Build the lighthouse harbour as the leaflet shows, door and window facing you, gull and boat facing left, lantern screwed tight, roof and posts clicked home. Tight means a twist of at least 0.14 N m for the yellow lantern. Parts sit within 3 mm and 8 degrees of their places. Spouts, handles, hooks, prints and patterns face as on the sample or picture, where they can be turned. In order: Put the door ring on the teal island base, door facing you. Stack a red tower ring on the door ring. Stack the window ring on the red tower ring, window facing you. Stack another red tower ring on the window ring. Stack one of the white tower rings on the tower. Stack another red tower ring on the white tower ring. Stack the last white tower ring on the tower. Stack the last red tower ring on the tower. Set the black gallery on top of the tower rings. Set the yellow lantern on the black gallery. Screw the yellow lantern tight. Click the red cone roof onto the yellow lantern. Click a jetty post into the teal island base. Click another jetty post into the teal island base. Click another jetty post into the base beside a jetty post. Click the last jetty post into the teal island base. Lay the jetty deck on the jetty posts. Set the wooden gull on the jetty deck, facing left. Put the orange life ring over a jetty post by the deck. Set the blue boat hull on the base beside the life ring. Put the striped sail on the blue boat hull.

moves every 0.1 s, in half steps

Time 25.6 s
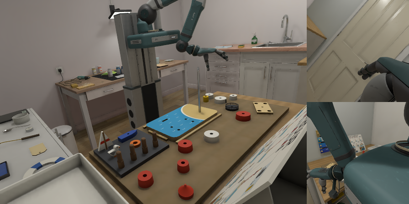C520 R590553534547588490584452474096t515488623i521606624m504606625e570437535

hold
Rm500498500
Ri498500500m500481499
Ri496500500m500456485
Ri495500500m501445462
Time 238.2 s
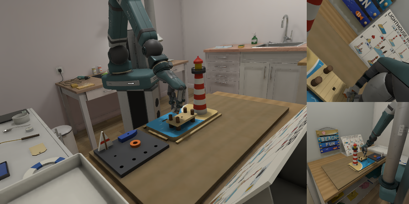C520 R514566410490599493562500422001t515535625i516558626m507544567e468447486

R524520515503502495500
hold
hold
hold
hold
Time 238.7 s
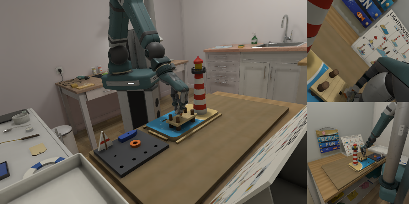C520 R516568412492599494562500421001t515535625i516558626m507545566e470448485

R500502500499502497500
R500506500
R499508502
R499510502
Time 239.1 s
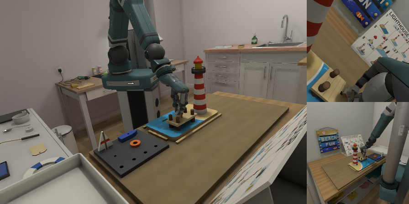C520 R516569412493600493561499421001t515535625i516558626m507545566e471449485

R500510500
R500510500
R503504503
R506500505500498500500
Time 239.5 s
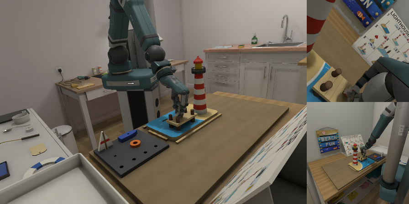C520 R517570412493600493561499421001t515535625i516558626m507545566e471449484

R508498506
R508500506500498500500
R507500508
R506500507500498500500
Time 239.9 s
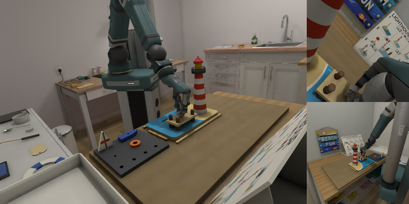C520 R518570413493600493563499422001t515535625i516558626m507545566e472449484

R505498504
hold
hold
hold
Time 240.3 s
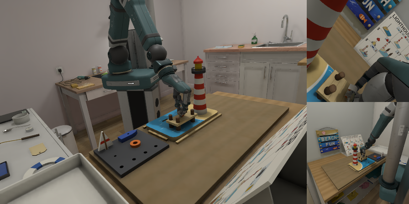C520 R519570414493600493563499422001t515535625i516558626m507545566e472449485

R500504500t502508498i501491497m500500499
R500508500t502509497m500500498
R500510500t502510497i502489496m500500497
R500508500
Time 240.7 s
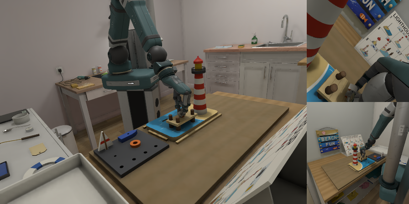C520 R519571414493600493563499422001t516535625i516557626m507545564e472450484

R500504500
R500500500t501508498i501492498
Rt500503499i500497499
Rt500499500i500501500m500500501
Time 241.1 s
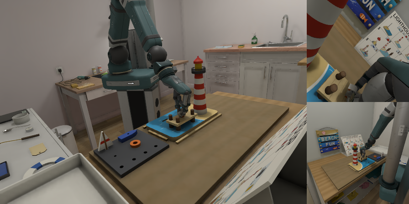C520 R519571414493600493563499422002t515535625i516558626m507545563e472450484

Rt500497500i500503500
Rt500495500i499505500
Rt500494500i499507500m500501503
Rt500496500i499505500m499501504
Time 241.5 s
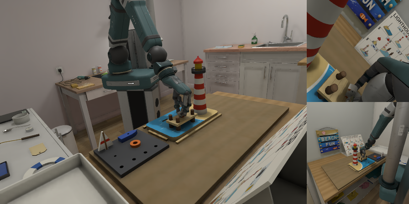C520 R519571414493600493563499422009t515530625i515563626m507545565e472450484

Rt500499500i500502500m499499506
Rm500499504
hold
R498496499m500500502
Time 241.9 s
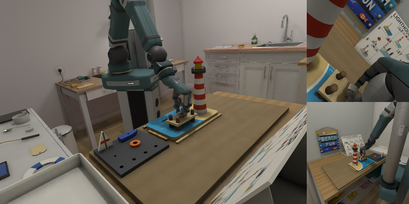C520 R519571414493600493563499422011t515529625i515565626m507544570e472450484

R495474497501502498500m500500502
R485454493502508496500t500495500i500504500m500500502
R464458483503518495500t500487500i500512500m500500502
R443474471506528492500
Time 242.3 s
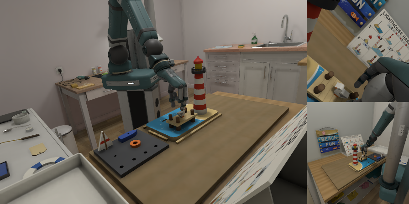C520 R514563411496600495555498417022t515521625i515573626m507544573e468447487

R433484465507534490500m500500501
R429486463508536488500
R428492465506536487500
R428498465505534489500
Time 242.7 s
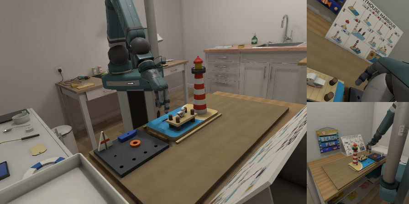C520 R499561404505600500531499405029t515516625i515577626m507544574e463446487

R427508466503534488500
R429518467504536486500
R429528467502536486500
R429536467501534487500
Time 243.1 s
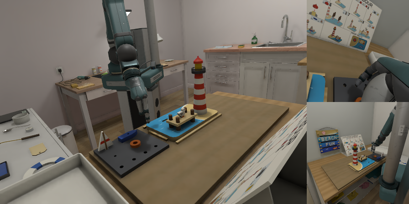C520 R487565398514599501508500400030t515516625i515577626m507544574e459447482

R427540466500534487500
R428542469500534487500
R439536474499528488500
R452528480497520492500
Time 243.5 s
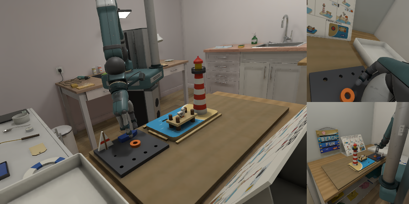C520 R474573391524597496484500401030t515516625i515577626m507544574e455452474

R472516489498512495500
hold
hold
hold
R511514496500496500500
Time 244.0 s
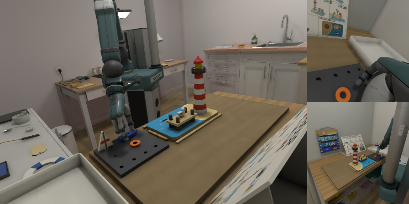C520 R470575390526596494478500402030t515516625i515577626m507544574e454453472

R522530490500494500500
R519536491
R508532497500498500500
R502518501
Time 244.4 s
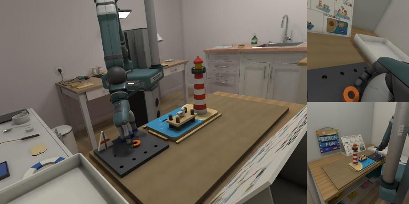C520 R474582388525597495481500402030t515516625i515577626m507544574e456458467

R500506500
hold
R500500500t500507500i500494500
hold
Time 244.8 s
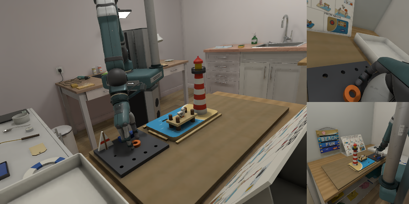C520 R474583388525597495481500402028t515517625i515576626m507544574e456458466

Ri500493500
Rt500505500i500493500
Rt500505500i500493500
Rt500502499i500496499
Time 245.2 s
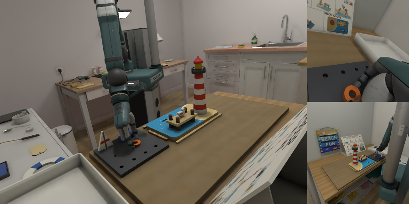C520 R474583388525597495481500402019t515523625i515569626m507544574e456458466

Rt500506498i501493498m500499499
Rt500507498i501493498m500500497
R500496500t501509498i501492498
R505474504500498500500m500500497
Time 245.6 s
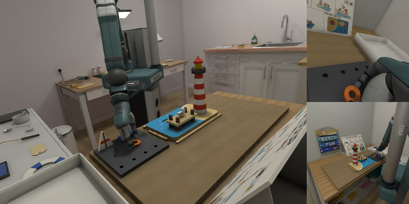C520 R474583388525597495481500402018t515523624i515568626m507544571e456458466

R515452511500496500500t501508499m500500497
R537438526500492500500
R559434538500486500500t500508499m500500497
R573442547500482500500
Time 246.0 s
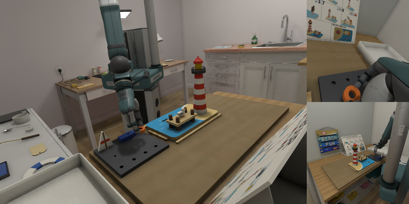C520 R479572392526597496486500401018t516523624i515568625m507544568e457451477

R581454553500480500500m500500497
R589474556502478501500
R590496557503478499500
R579508549501482498500
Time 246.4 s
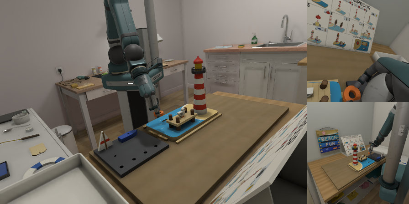C520 R496564404525597500501500400018t515523625i515568625m507544565e462446485

R561512539501486498500
R536508523500492500500
hold
hold
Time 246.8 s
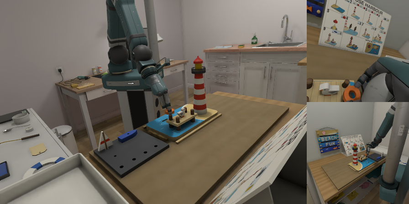C520 R506566410526597502510500400018t515523625i515568625m507544565e465446486

R502500501500500500500
hold
hold
R500504496503502499500
R501510494505504498500
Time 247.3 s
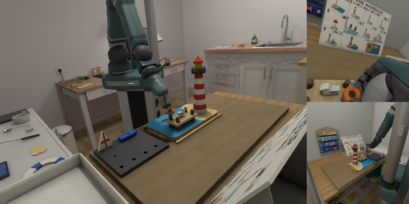C520 R507566410526597503509500400018t515523625i515568625m507544565e465447486

R500512496
R499510497503502499500
R500510500
R499510502500500500500
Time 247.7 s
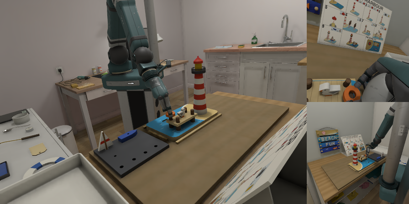C520 R507569409526596505507503400018t515523625i515568625m507544565e466448484

R499512502
R498514499
R498516499
R500516500t500506499i501495499
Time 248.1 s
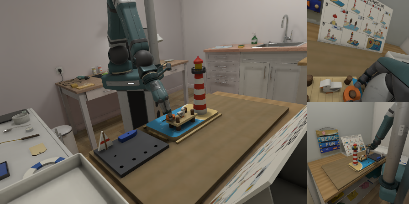C520 R507572409526596504507502400018t515523625i515568625m507544565e467449482

R500510500t500502500i500498500
R500502500t500499500i500501500
Rt500497500i500503500
Rt500495500i500505500
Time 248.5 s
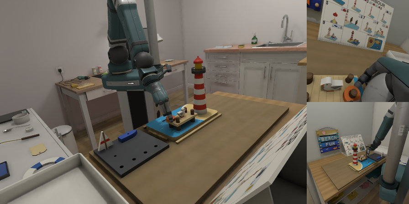C520 R507573410526596504507502400020t515522625i515569626m507544565e467450481

Rt500493500i500508500m500499504
Rt500496500i500506500m500500506
Rt500499500m500500506
Rm499500505
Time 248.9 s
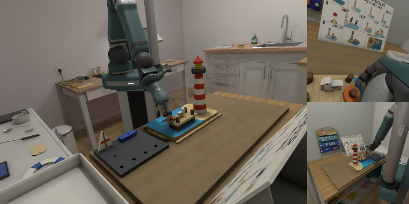C520 R507573410526596504507502400029t515516625i515577626m507544571e467450481

hold
R500500500
Rm500500501
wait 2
R494482499498498504500
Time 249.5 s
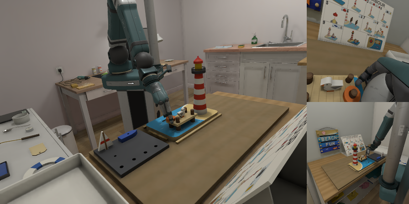C520 R507573410526596504507502400029t515516625i515577626m506543574e467450481

R487466499498494508500t500501500i500499500
R475474497498486514500t500505499i500495499m500500499
R466494493497480521500t500504500i500496500m500501500
R462506491496476522500t500504499i500496499
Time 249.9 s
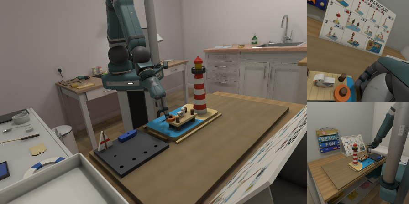C520 R502569409516599505517502401024t515520624i515574625m506543573e464447484

R459506494494476523500t500499500i500501500m500500501
R458506496492476523500t500499500i499500500
R460506495493476521500t500499500i500500501
R459506494492476523500
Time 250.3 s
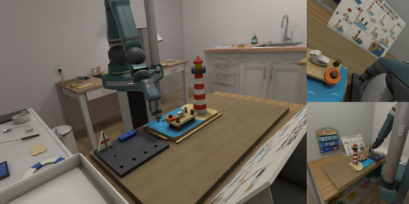C520 R493570407499600501534501406024t515520624i515574625m506543574e462447483

R459506494490476522500
R458506496488476521500
R458508496488476521500
R455508497488478521500
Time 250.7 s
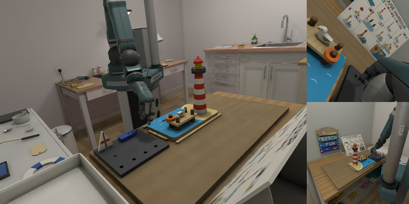C520 R484572406485599492549501413023t515520624i515573626m506543574e460447483

R453508496485478522500
R452508495484480521500
R452508495482482520500
R460508497485486517500
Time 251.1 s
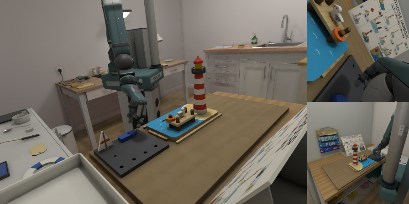C520 R473573405471593476563500423023t515520624i515573626m506543574e457447481

R468506498490490513500
R480504500494496508500
R492502498497498503500
hold
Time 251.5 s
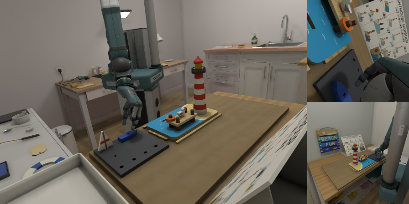C520 R468574404466589469567500426023t515520624i515573626m506543574e456448480

hold
R496516494500502500500
R492534490
R493540490500502500500
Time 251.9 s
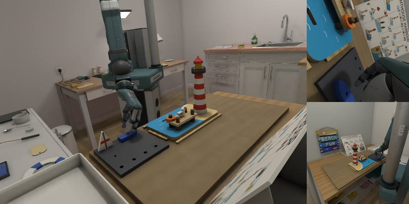C520 R468578403466589470567500425023t515520624i515573626m506543574e456450477

R497534497
R500520500
hold
hold
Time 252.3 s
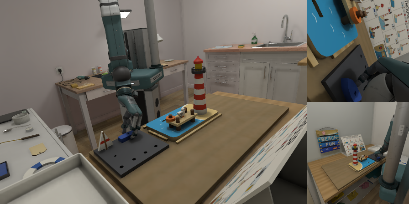C520 R467583402466589470566500425023t515520624i515573626m506543574e457453472

Rt500504500i500493499
hold
Rt500504500i500494499
Rt500504500i500496500
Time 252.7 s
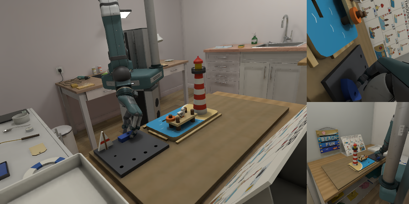C520 R467583403466589470566500425016t515524624i516567625m506543574e457453473

Ri500496500
Rt500503500i500501500
Rt500499500i500499500
Rt500503499i500495499m500500499
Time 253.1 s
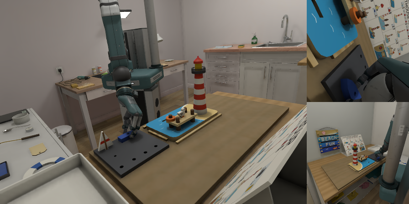C520 R467583403466589470566500425015t515526624i516567625m506543574e457453473

R500498500t500504499i500493499m500500497
R500488500
R503476503501500498500t500505500m500500497
R516472512503500497500m500500497
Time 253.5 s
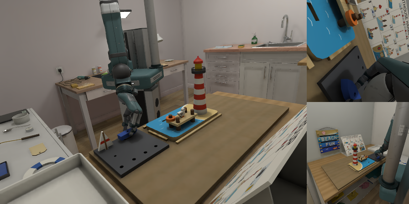C520 R468579403467589470566500425013t515526624i515565625m506543571e457452475

R531476523507500494500t500505499i501496499m500500497
R550474534509500489500m500500497
R567472546511502485500
R575478552514502484500
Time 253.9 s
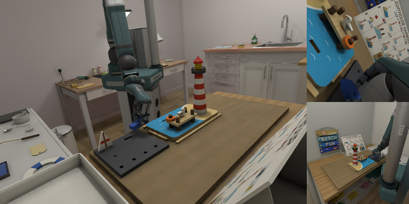C520 R480574412474594477566500425013t515526624i516565625m506543567e459447483

R580488555514502484500
R582500556514502484500
R579506554514502484500
R567510546512502488500
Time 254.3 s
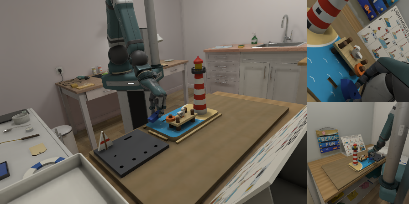C520 R496574423485598487565500424013t515526624i516565625m506543567e464445488

R550510534509502491500
R529506518505502494500
R512500508
hold
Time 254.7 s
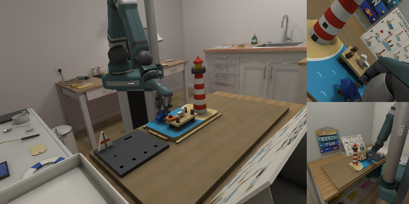C520 R502575426488599490564500423013t515526624i516565625m506543567e466445489

R502500501
hold
R503504499
R503506499498498499500
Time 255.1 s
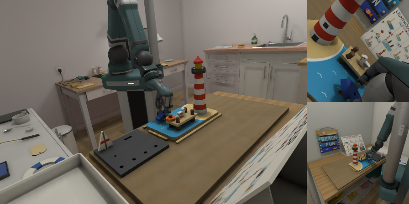C520 R502576426488599490564500423013t515526624i516565625m506543567e467446488

R501508498
R500508500
R498506499
R498506499
